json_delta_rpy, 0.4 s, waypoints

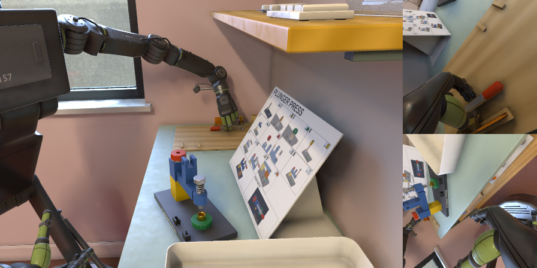R 418 -187 102, -41 90 17, 33 32 -89, 96, tips 15 -12 123, 21 106 124, 4 106 125, -13 107 122, -28 104 102. L 377 679 28, 13 28 -95, -52 84 18, 24, tips 15 -27 125, 23 -66 125, 6 -66 125, -10 -40 66, -22 -39 60. Base. Camera 888 -500 504, -45 82 -37, 88 47 -3

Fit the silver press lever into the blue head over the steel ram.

{"right": {"position": {"x": -0.6, "y": -0.5, "z": 0.1}}, "left": {"position": {"x": -1.0, "y": 0.0, "z": -1.8}, "rotation": {"roll": 0.3, "pitch": 0.1, "yaw": 0.0}, "grip": 0.15, "thumb": {"thumb_x": 0.0, "thumb_y": -6.0, "thumb_z": 0.0}, "index": {"index_x": 1.0, "index_y": 2.0, "index_z": 0.9}, "middle": {"middle_x": 0.0, "middle_y": 5.0, "middle_z": 0.0}, "ring": {"ring_x": 0.2, "ring_y": -0.1, "ring_z": -0.1}, "little": {"little_x": 0.3, "little_y": -0.7, "little_z": -0.1}}, "base": {"forward": 0.0, "left": 0.1, "turn_left": 0.0}}
